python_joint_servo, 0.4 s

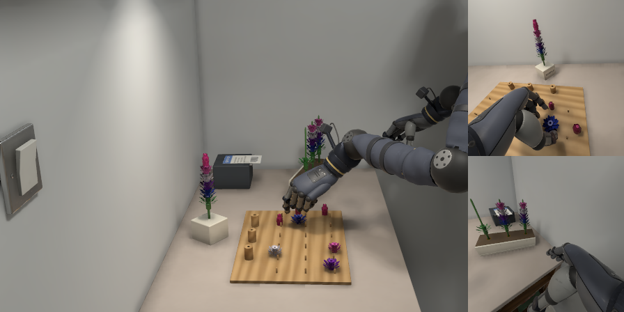R joints -33 18 -24 135 -29 -60 85, 335 -147 104, 34 37 -86, 78 -63 3, 96, tips 15 -12 123, 21 106 124, 4 106 125, -13 107 122, -28 104 102. L joints 13 37 -44 105 -5 -70 108, 517 221 55, 31 -28 -91, -68 -74 0, 30, tips 15 -15 124, 15 -78 126, 6 -43 74, -10 -40 66, -22 -39 60. Torso joints 773. Camera 115 1601 652, 36 -88 -30, -93 -37 -5
right.servo_j([-0.579, 0.311, -0.421, 2.362, -0.514, -1.052, 1.480])
right.gripper.move(0.096)
right.move_thumb(0.015, -0.012, 0.123)
right.move_index(0.021, 0.106, 0.124)
right.move_middle(0.004, 0.106, 0.125)
right.move_ring(-0.013, 0.107, 0.122)
right.move_little(-0.028, 0.104, 0.102)
left.servo_j([0.228, 0.654, -0.769, 1.840, -0.090, -1.216, 1.891])
left.gripper.move(0.030)
left.move_thumb(0.015, -0.015, 0.124)
left.move_index(0.015, -0.078, 0.126)
left.move_middle(0.006, -0.043, 0.074)
left.move_ring(-0.010, -0.040, 0.066)
left.move_little(-0.022, -0.039, 0.060)
torso.move(0.773)

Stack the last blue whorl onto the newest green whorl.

left.servo_j([0.217, 0.643, -0.773, 1.810, -0.109, -1.189, 1.900])
